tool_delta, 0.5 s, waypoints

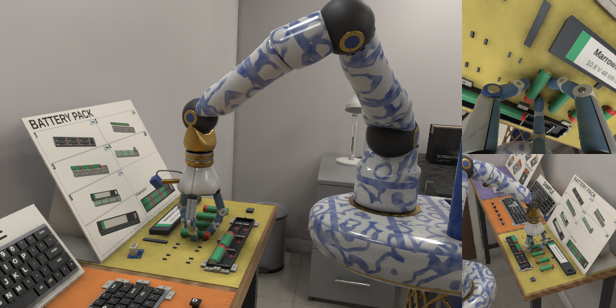R -61 362 834, -1 100 0, 24 0 97, 34, tips 0 -26 147, 22 13 147, -22 12 146. Camera 378, 1 22 98, 100 -3 0

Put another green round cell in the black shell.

R500500500500500500473t500509498i491494498m508495498
